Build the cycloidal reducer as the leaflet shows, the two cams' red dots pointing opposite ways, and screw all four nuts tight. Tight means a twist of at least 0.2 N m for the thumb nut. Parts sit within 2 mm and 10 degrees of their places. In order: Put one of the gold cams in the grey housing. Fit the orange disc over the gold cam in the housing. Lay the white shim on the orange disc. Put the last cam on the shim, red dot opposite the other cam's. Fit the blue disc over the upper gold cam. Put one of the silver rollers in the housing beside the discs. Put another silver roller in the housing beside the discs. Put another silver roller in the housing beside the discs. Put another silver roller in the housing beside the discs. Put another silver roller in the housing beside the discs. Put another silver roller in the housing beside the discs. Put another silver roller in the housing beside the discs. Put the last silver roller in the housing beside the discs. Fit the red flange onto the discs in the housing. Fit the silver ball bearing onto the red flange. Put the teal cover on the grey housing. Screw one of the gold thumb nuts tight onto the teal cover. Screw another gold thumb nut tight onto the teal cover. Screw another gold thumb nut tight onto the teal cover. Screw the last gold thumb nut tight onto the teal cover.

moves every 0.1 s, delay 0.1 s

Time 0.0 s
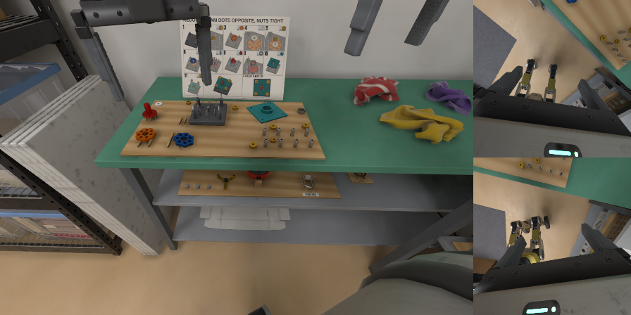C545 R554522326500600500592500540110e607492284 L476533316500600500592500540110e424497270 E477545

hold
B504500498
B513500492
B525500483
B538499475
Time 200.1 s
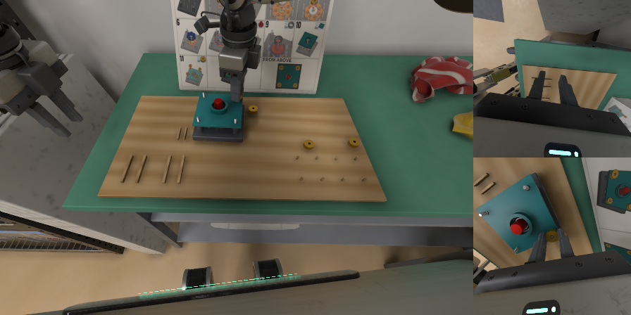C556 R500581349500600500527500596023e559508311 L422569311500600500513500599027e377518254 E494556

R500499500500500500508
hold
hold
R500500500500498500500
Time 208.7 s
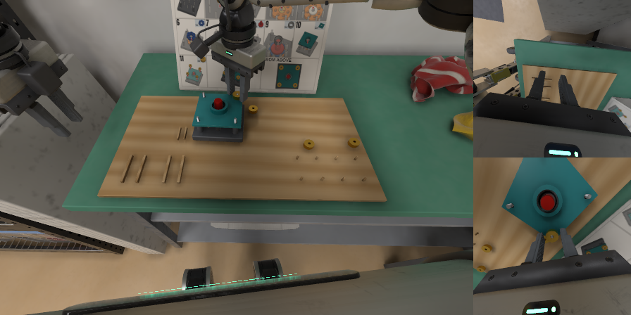C556 R500581349500600500419500558031e560514312 L422569311500600500513500599027e377518254 E494556

R500500500500448500500e501501500
R500500500500448500500
R500500500500448500500
R500501499500448500500
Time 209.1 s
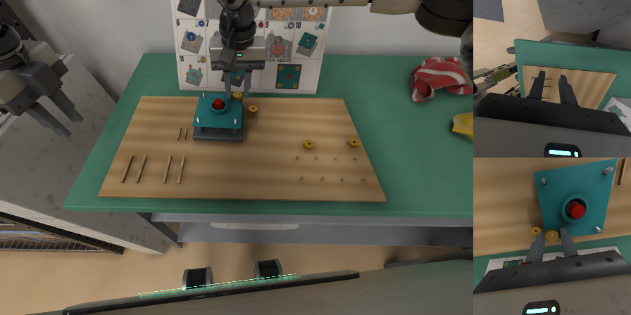C556 R500581349500600500401500486031e561515313 L422569311500600500513500599027e377518254 E494556

R500500500500448500500
R500500500500448500500
R500500500500449500500
R500500500500449500500
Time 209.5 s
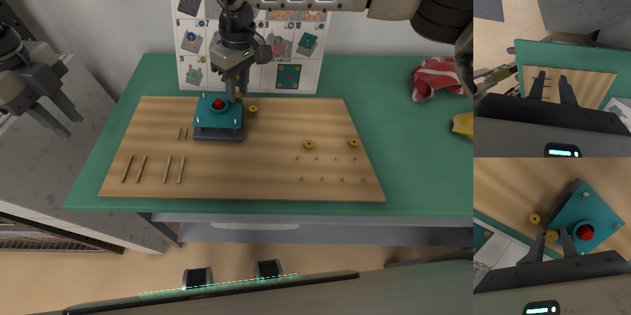C556 R500581349501600500439500421031e561517313 L422569311500600500513500599027e377518254 E494556

R500500500500449500500
R500500500500462500500
R500500500500479500469
R500500500499491500500
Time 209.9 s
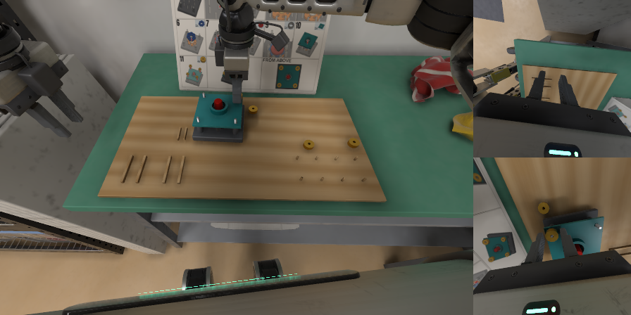C556 R500581349500600500502500400031e562519313 L422569311500600500513500599027e377518254 E494556

hold
hold
hold
hold
hold
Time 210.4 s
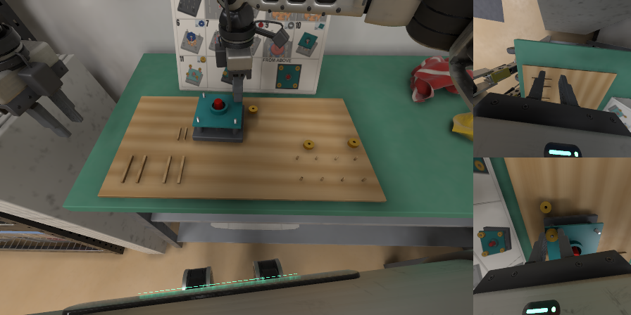C556 R500581349500600500510500401023e562519313 L422569311500600500513500599027e377518254 E494556

hold
hold
R500501500
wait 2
R500501500500521500500
R500501500500543500500e500495499
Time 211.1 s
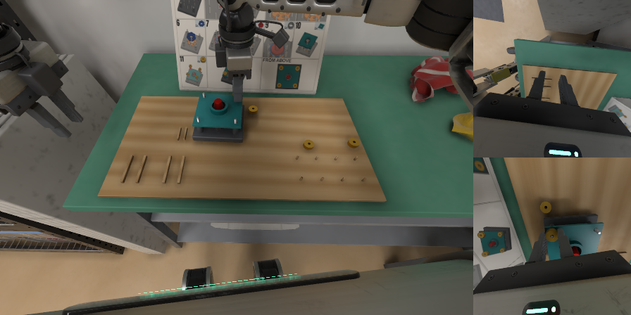C556 R500581349500600500510500400022e562519313 L422569311500600500513500599027e377519255 E494556

R500501500500552500500
R500501499500553500500
R500502499500553500500
R500502499500553500500
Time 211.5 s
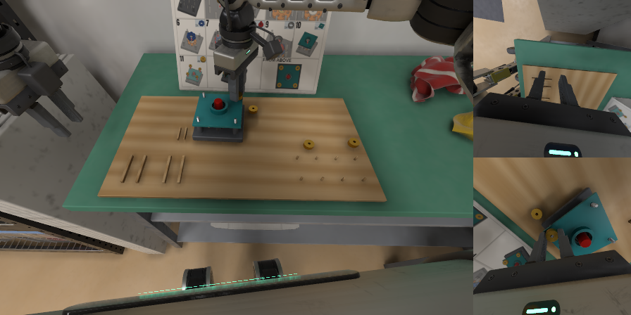C556 R500581350500600500453500412022e561517313 L422569311500600500513500599027e377518255 E494556

R500502499500553500500
R500502499500553500500
R500502499499552500500
R500502499499552500500e497493499
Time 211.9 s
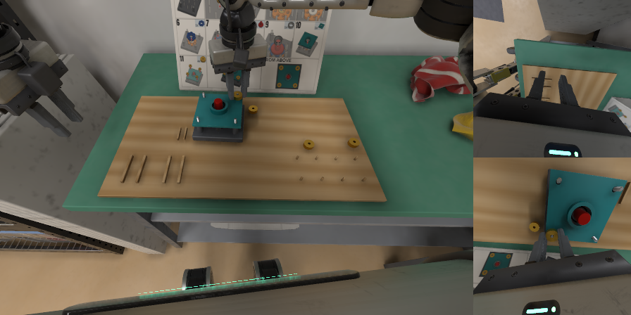C556 R500581350500600500402500480022e561516313 L422569311500600500513500599027e377518254 E494556

R500502499499553500500
R500501499500553500500
R500501499500553500500
R500501499499553500500
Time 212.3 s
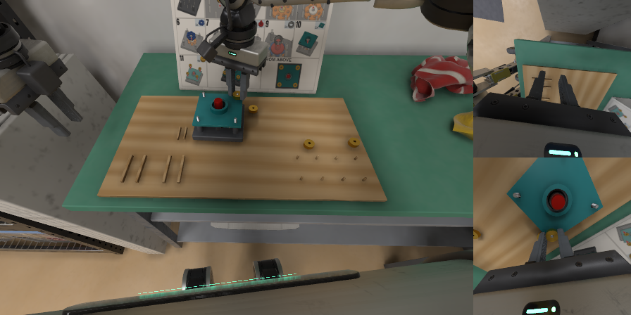C556 R500581350500600500416499554022e561513312 L422569311500600500513500599027e377518255 E494556

R500501499499553500500
R500501499499550500500
R500501500500532500500
R500501500500514500500
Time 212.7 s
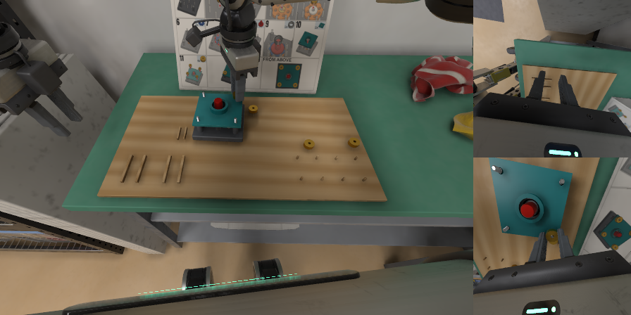C556 R500581349499600500475500597023e560511312 L422569311500600500513500599027e377518254 E494556

hold
hold
R501501500499501500515
R501501500499501500508
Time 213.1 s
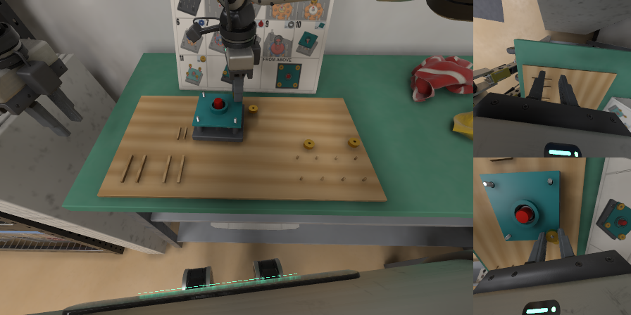C556 R500581349499600500486499599023e560510312 L422569311500600500513500599027e377518254 E494556

hold
hold
hold
hold
R500492500500495500500
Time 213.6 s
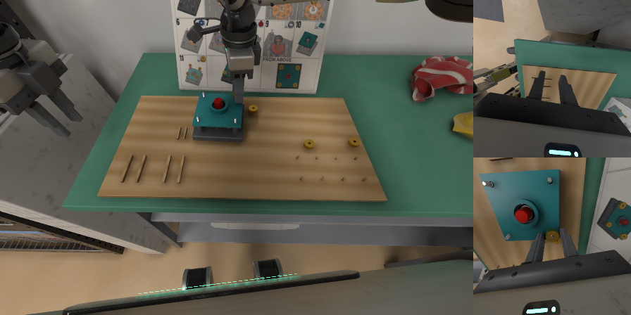C556 R500581349499600500487500599031e560511312 L422569311500600500513500599027e377518254 E494556

R501484500501488500500
R503479500501477500500
R504479500500467499506
R504486501500460500500
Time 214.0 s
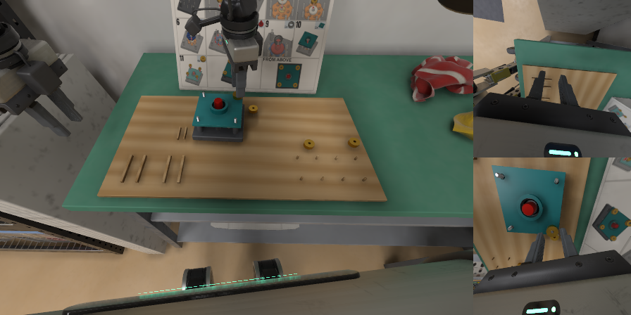C556 R500577349499600500475500597031e561509311 L422569311500600500513500599027e377518254 E494556

R505495501500456500500
R506500501500455500500
R505500501500455500500
R504500501500455500500
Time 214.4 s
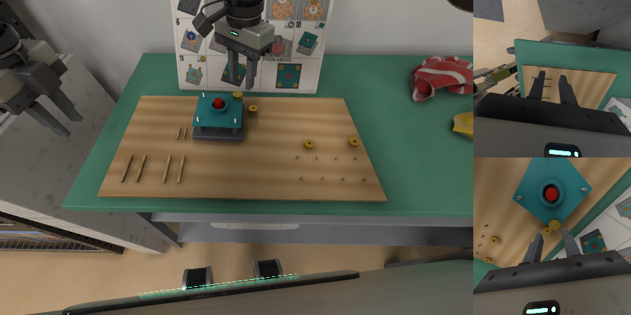C556 R502572350500600500425500566037e563509311 L422569311500600500513500599027e377518254 E494556

R505501501500454500500
R505501501500454500500
R505500501500455500500e503500500
R505500501500455500500
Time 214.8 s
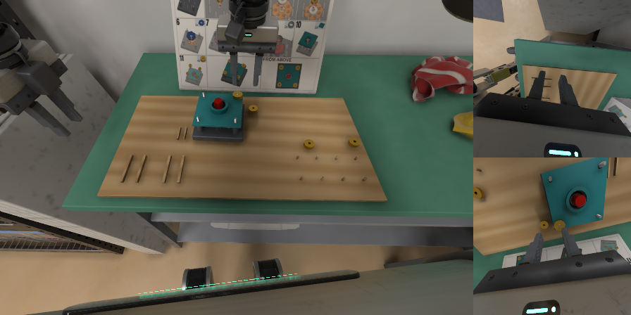C556 R505572350500600500400500505037e565512311 L422569311500600500513500599027e377518254 E494556

R505500501500455500500
R505500500500455500500
R505500500500455500500
R505500501501455500500
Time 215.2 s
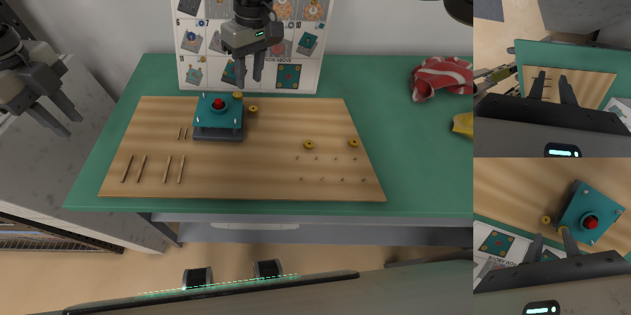C556 R507572350500600499423500436037e567513311 L422569311500600500513500599027e377518254 E494556

R505501501500455500500
R505507501500455500500
R505516501500455500500
R505530501500457500500
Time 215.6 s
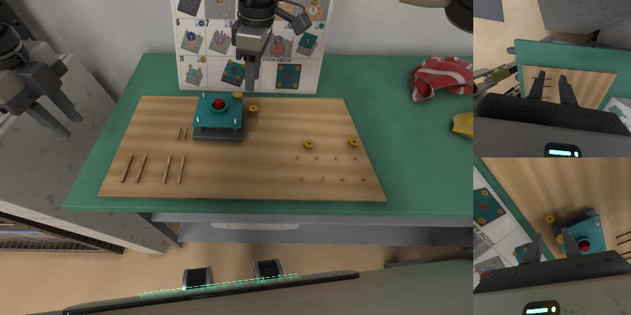C556 R509573351500600500479500402037e569515312 L422569311500600500513500599027e377518254 E494556

R504538501500462500500
R503534500500472500500
R502523500500483500500
R501511500500492500500
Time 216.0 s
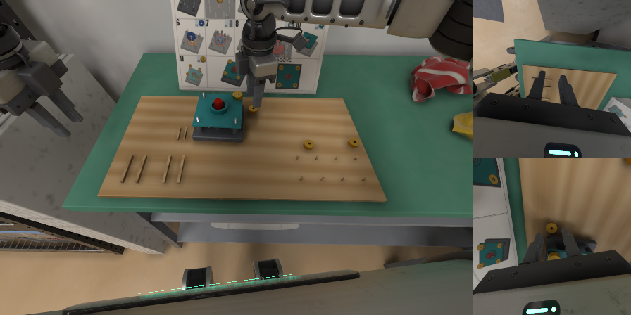C556 R511587351500600500533500406037e571523312 L422569311500600500513500599027e377518254 E494556

hold
hold
hold
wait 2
R500504501
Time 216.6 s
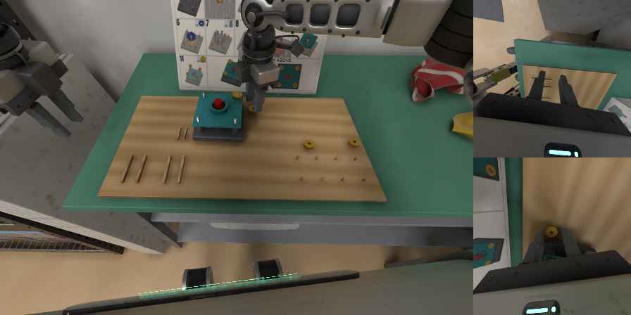C556 R511590351500600500540500408037e571524312 L422569311500600500513500599027e377518254 E494556

R500507501
R500509501
R500508500
R500507500
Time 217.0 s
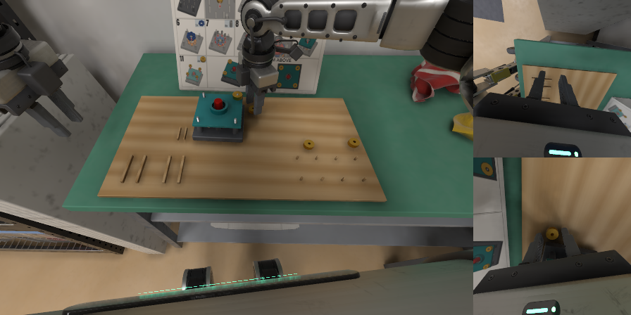C556 R511593352500600500539500408037e570525312 L422569311500600500513500599027e377518254 E494556

R500506500
hold
hold
R499500500500500500463
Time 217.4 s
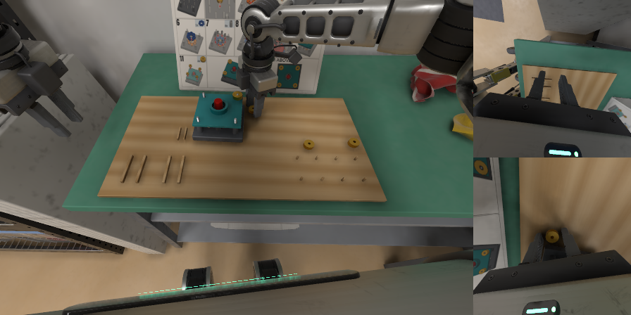C556 R511595351500600500539500408037e570527312 L422569311500600500513500599027e377518254 E494556

hold
R500500500
hold
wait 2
R500492500
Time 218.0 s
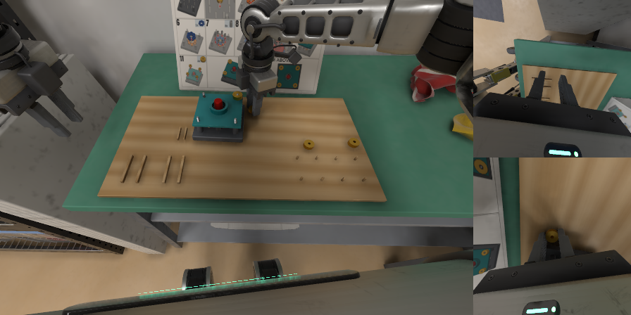C556 R511595351500600500540500408024e570527312 L422569311500600500513500599027e377518254 E494556

R500483500
R499469499500499500500e501482499
R498459496500496500500e502477498
R494459489500488500500e503478497
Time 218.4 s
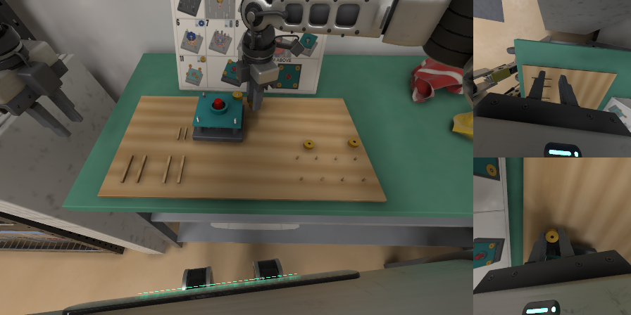C556 R511588351500600500540500408024e570523312 L422569311500600500513500599027e377519254 E494556

R490467479500478500500
R485480470500468500500
R482492465499461500500
R481500464499460500500
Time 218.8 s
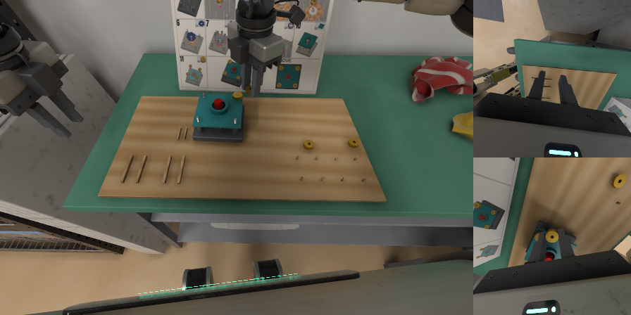C556 R507574343500600501566501424024e572515311 L422569311500600500513500599027e377518254 E494556

R483505466500463500500
R487509475500473500500
R492511485500483500500
R496508493499492500500
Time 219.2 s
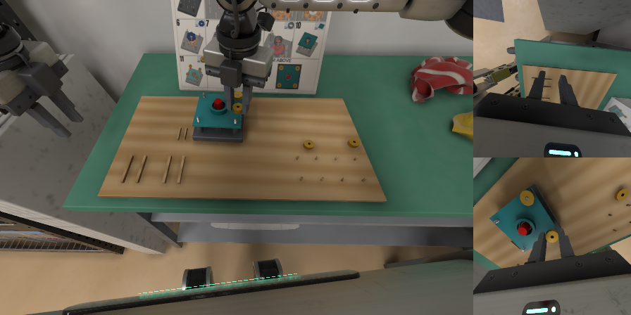C556 R500575329500600501594500467024e570516312 L422569311500600500513500599027e377519254 E494556

hold
hold
hold
hold
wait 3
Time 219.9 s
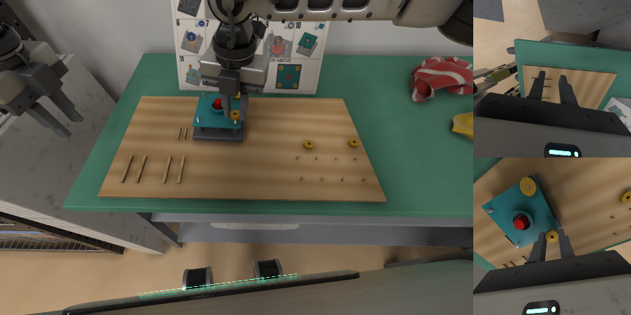C556 R499577328500600500597500474024e569518312 L422569311500600500513500599027e377518254 E494556

R500501501500501500500
R500503501
R500506500
R500506500
R500505500
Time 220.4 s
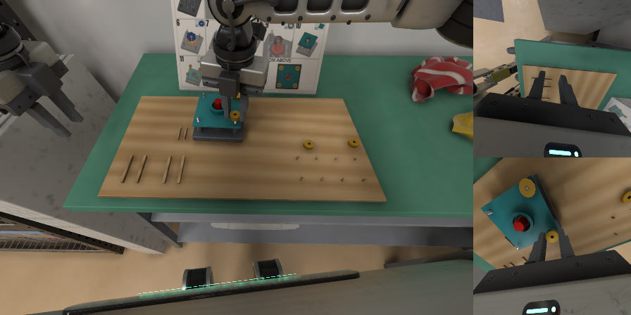C556 R499579328500600500596500473024e569518312 L422569311500600500513500599027e377518254 E494556

R500505500
R500505500
hold
hold
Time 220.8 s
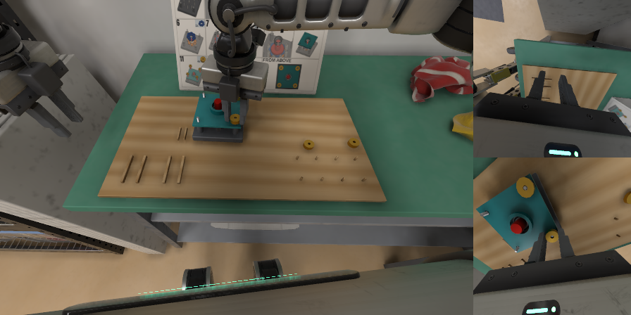C556 R499581328500600500596500473024e569519312 L422569311500600500513500599027e377518254 E494556

R500501500500522500500
R500501500500545500500e500494499
R500501500500554500500
R500501500500554500500
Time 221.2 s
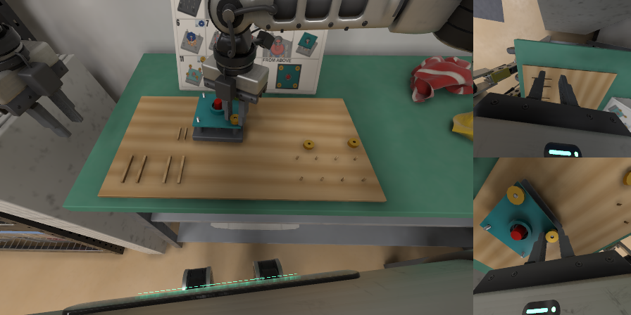C556 R499581328500600500583500445024e569518312 L422569311500600500513500599027e377519254 E494556

R500501500500555500500
R499501500500555500500
R499501500500554500500
R499501500500554500500
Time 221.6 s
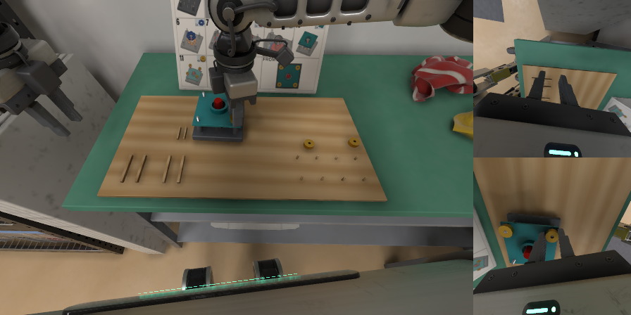C556 R499580328500600500518500402024e569516312 L422569311500600500513500599027e377518255 E494556

R500501500500555500500
R500501500500555500500e497494500
R500501501500554500500
R500501501500554500500
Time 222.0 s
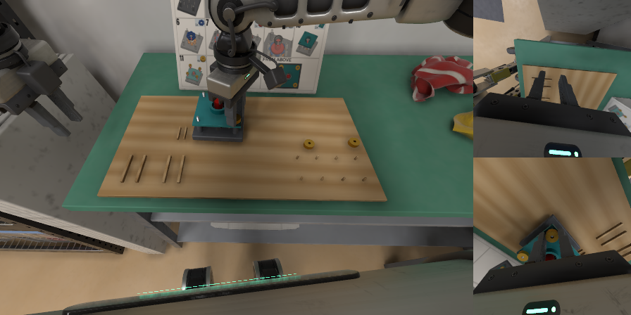C556 R499580328500600500442500419024e569515312 L422569311500600500513500599027e377518255 E494556

R500501501500555500500
R500501501500555500500
R500501501500554500500e497493499
R500501501500554500500
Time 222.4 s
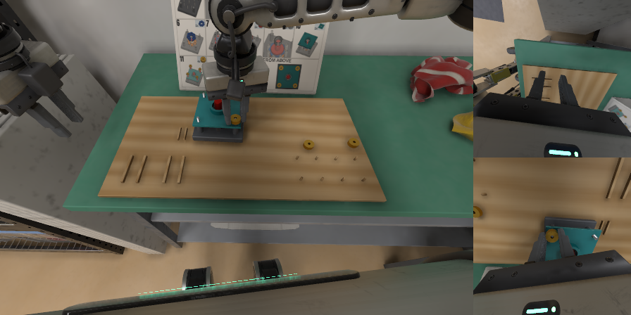C556 R499581328500600500401500485024e568513312 L422569311500600500513500599027e377519255 E494556

R500501501500555500500
R500501501500555500500
R500501501500555500500
R500500501500554500500
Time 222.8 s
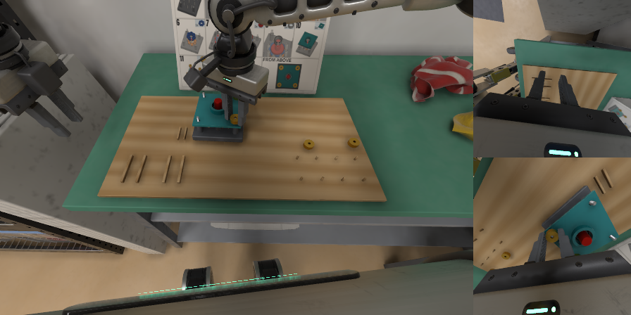C556 R499581328500600500415500552024e567510311 L422569311500600500513500599027e377518255 E494556

R500500501500554500500e497491498
R500500500500551500500
R500500500500533500500
hold
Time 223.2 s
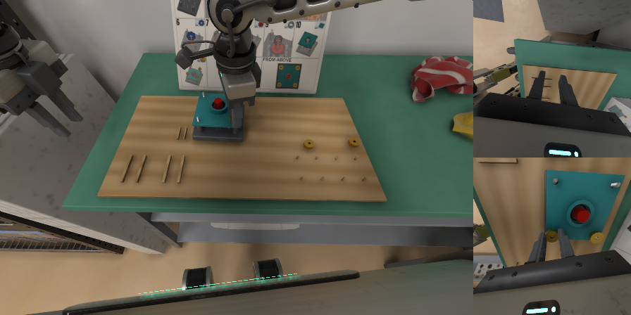C556 R499580328500600500486500599024e566507310 L422569311500600500513500599027e377518255 E494556

hold
hold
R500500500500500500514
R500500500500500500507
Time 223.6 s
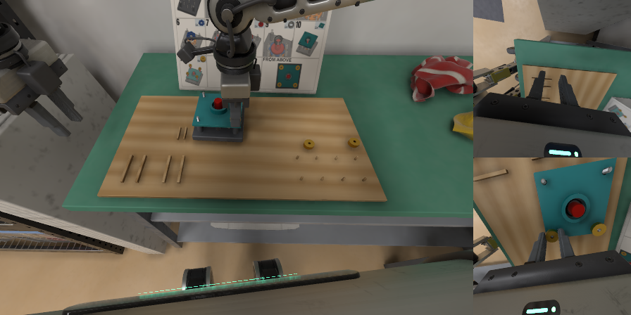C556 R499580328500600500496500600024e566507310 L422569311500600500513500599027e377518254 E494556

R500500500500498500500
R500501500500479500500
R500501500500457500500
R500500501500446500500
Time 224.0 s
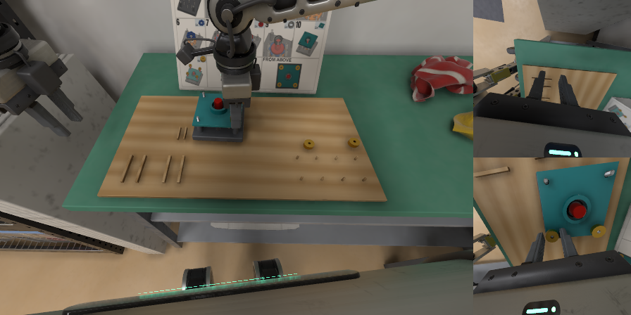C556 R499580328500600500492500600031e566507310 L422569311500600500513500599027e377518254 E494556

R500500500500444500500
R500501500500443500500
R500501500500442500500
R500500500500443500500e501504501
